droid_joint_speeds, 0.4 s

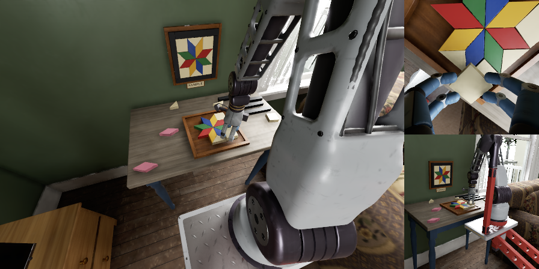R joints 12 19 137 -1 24 34, 659 -81 63, 0 -1 -100, 71 -71 1, 44, tips 19 -31 132, 18 29 131, -18 27 130, -18 -29 131. Torso joints 354. Camera 305 167 541, 62 -19 -76, -29 -96 0

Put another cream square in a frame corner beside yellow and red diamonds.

[-0.64, 0.05, -0.03, -0.01, -0.02, 0.67, 0.77, 0.000, 0.000, 0.000, 0.000, 0.000, 0.000, 0.000, 0.000, 0.000, 0.000, 0.000, 0.000, 0.000]
